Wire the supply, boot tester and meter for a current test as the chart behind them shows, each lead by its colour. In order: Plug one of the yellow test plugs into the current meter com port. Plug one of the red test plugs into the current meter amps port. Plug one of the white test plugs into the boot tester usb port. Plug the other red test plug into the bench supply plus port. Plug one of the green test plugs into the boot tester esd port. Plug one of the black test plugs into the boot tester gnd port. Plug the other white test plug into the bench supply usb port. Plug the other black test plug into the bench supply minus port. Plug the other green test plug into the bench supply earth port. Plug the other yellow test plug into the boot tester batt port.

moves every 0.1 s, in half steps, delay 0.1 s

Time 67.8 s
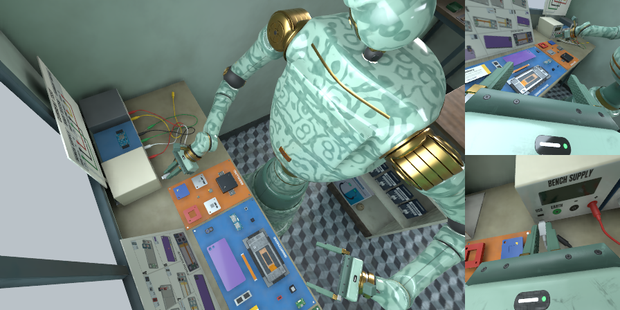C564 R448732338429557459450499586015e512681426 L571697257412529537538497592110e672656281

hold
hold
hold
R494498497
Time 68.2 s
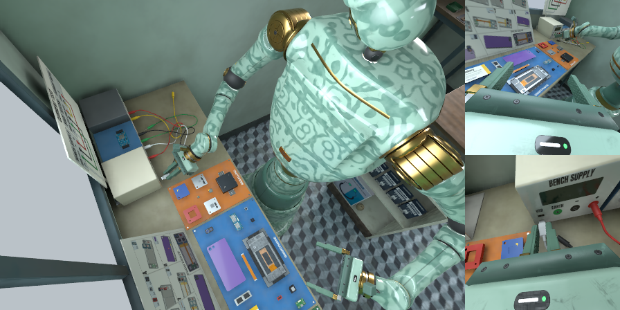C564 R447732338429557459450499586015e512681425 L571697257412529537538497592110e672656281

R487498493
R485498492
R487498491
R481498490498500502500
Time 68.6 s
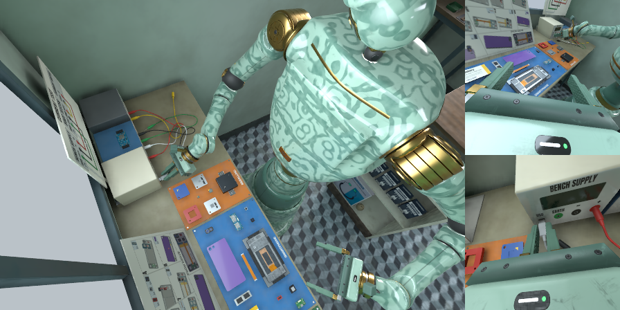C564 R445731337429557459450499586015e511681423 L571697257412529537538497592110e672656281

R474498487
R474498487
R477498489
R481498492496500504500
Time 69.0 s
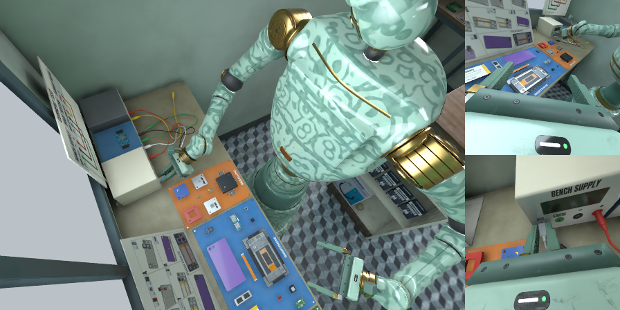C564 R443731335429557459450499586015e509681421 L572697257412529537538497592110e672656281

hold
hold
hold
R490498497500502502500
R496498500500500500500
